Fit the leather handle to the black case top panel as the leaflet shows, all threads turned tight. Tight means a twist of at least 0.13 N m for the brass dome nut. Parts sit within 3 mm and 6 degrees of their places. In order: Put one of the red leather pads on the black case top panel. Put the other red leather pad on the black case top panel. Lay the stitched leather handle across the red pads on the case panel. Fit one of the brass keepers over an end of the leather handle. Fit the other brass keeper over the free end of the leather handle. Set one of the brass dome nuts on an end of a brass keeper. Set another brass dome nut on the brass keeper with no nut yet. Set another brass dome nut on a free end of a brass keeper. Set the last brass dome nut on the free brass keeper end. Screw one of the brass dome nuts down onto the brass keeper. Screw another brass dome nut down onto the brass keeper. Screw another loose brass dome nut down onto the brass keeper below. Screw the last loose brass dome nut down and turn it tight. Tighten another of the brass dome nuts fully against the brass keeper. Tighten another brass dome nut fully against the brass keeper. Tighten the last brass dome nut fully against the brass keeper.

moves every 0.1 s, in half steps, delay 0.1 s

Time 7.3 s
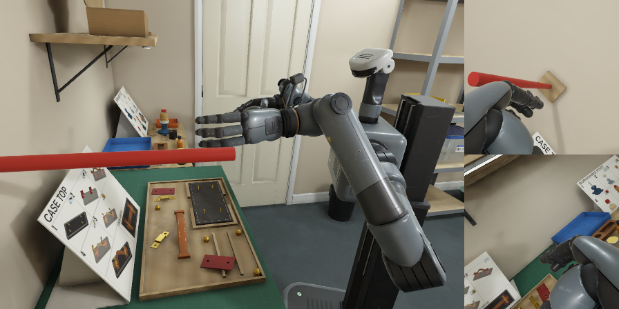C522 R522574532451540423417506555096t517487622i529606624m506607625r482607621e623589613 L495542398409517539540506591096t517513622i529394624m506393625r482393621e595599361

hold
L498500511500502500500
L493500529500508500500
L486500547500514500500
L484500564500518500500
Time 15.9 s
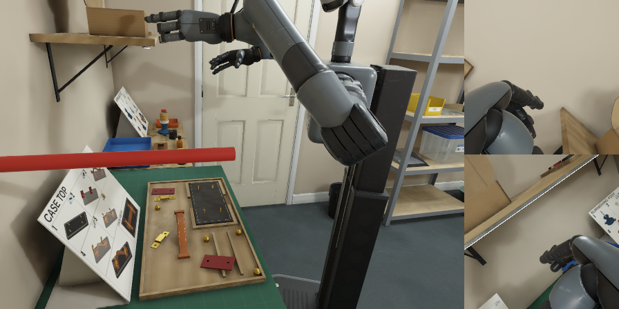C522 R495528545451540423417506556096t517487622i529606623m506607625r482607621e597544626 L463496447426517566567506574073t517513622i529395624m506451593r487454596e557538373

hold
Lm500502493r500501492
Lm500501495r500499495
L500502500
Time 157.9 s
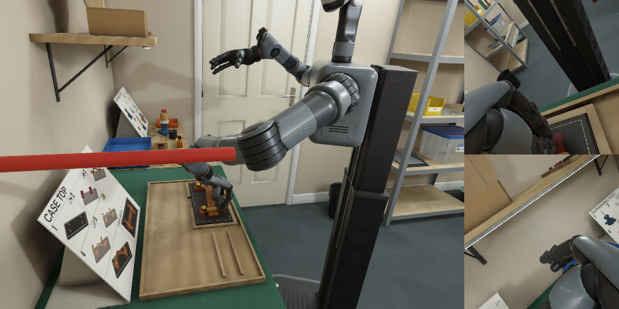C522 R495528544451540423417506556096t517487622i529606623m506607625r482607621e597544626 L497641473500600500406500466003t520462623i524448623m506437624r487458557e515556405

L499498516500614500500e459508574
L501498514500614500500e464502568
L503500514500608497500e474500555
L506500511500588497500e483498539
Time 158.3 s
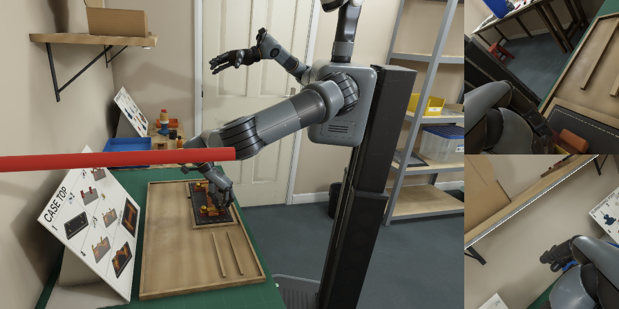C522 R495528545450540423417506556096t517487622i529606623m506607625r482607621e597544626 L495641474500600500412500547000t522458622i524446624m506437624r486457557e507556418

R501498501 L506500508500564500500
L507502507500534500500i500505498m500507497
Lt496493497i500504498m500505498
Lt496499500i500501500m500501500r500500501
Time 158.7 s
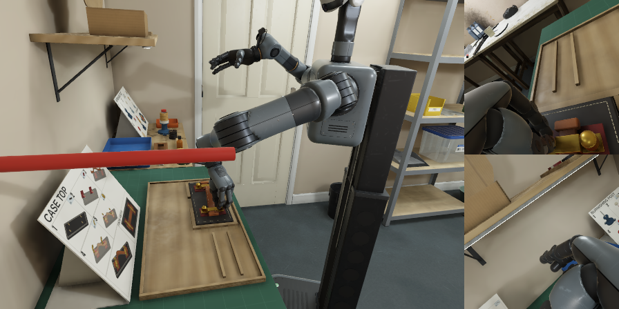C522 R495528545450540423417506556096t517487622i529606623m506607625r482607621e597543626 L496641475499600499436500577000t522458622i524445624m506438624r486457557e506556421

Lr500501503
L506502505t497499500r500501502
L507496507501498499500t500499500i500500499m500501500r500500499
L507494507501486499500t500500499m500500499
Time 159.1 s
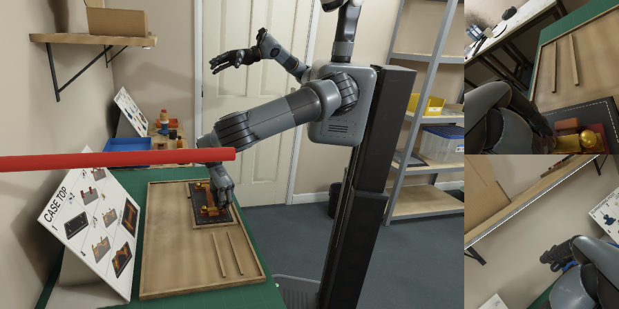C522 R495528545450540423417506556096t517487622i529606623m506607625r482607621e597544626 L496641475500600499436500576000t521458623i524445624m506438624r487458559e506555421

L506496505500464500500t500501500i500499500m500498500
L506500503500442500500t500502500i500499500m500497500
L503502500501416501500i500499500m500499500
L500502500501398501500t500501500m500502500e522500452
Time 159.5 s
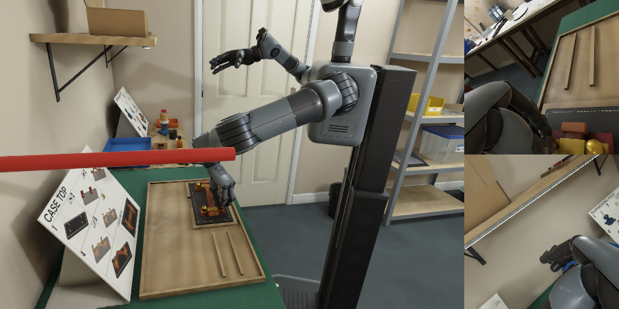C522 R495528545450540423417506556096t517487622i529606623m506607625r482607621e597544626 L497640475500600499413500550005t522460623i524443624m506436624r487458557e509557416

L500502500500394500500m500504500
L501502499500392500500t500500499
L503502500501392501500
L501502499501396501500t500499499e548484430
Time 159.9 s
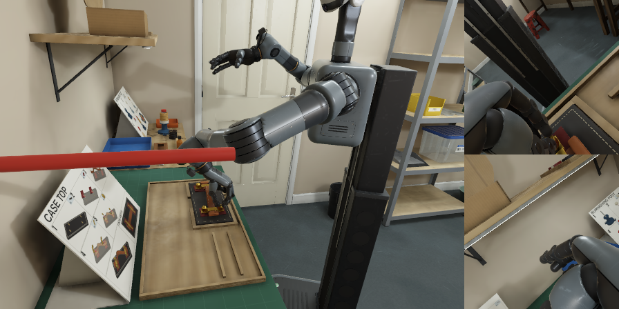C522 R495528545451540423417506556096t517487622i529606623m506607625r482607621e597544626 L496640475500600499404499471005t522462623i524442624m506440624r487458557e516556403

L501502499501416501500i500500499
L501502499501440501500
L501502501503470500500t500498500
hold
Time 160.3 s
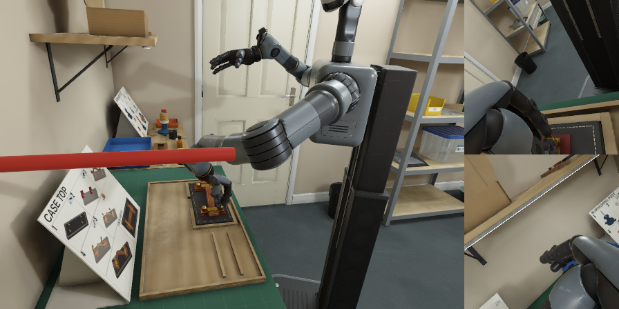C522 R495528545451540423417506556096t517487622i529606623m506607625r482607621e597544626 L496640475500600499434499425005t521462622i525442623m506440624r487458557e523553394

Li500500501
Lt500497499
hold
Lt500496499e508520500
Le518536498
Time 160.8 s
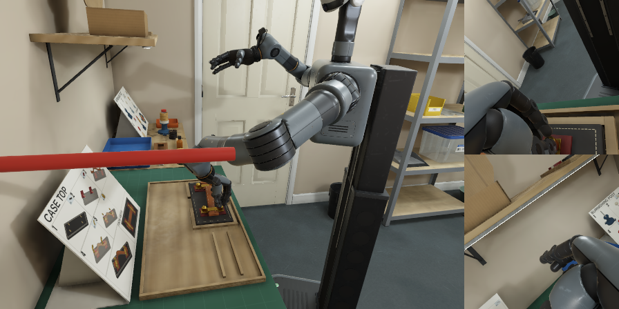C522 R495528545451540423417506556096t517487622i529606623m506607625r482607621e597544626 L496640475500600500435500424005t521462622i525442624m506440624r487458557e524554394

Le521540498
Lt500496499e521540501
Lt500496499
Li500501499
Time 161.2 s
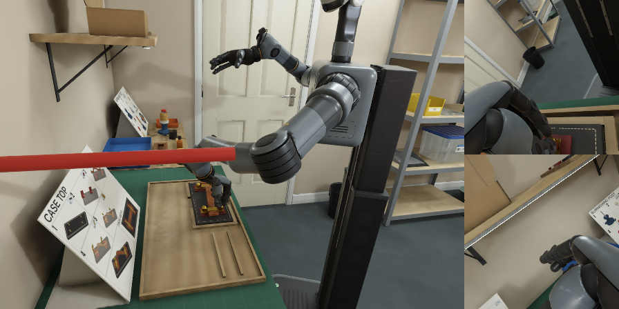C522 R495528545451540423417506556096t517487622i529606623m506607625r482607621e597543626 L496640475500600500435500424005t521462623i525442624m506440624r487458557e528561393

hold
Lt500495499
hold
Lt495501500i500498501m500500501r500502507
L501506501500504500500t495504501i500501502m500503501r500502510
L501510499500510500500m500504501
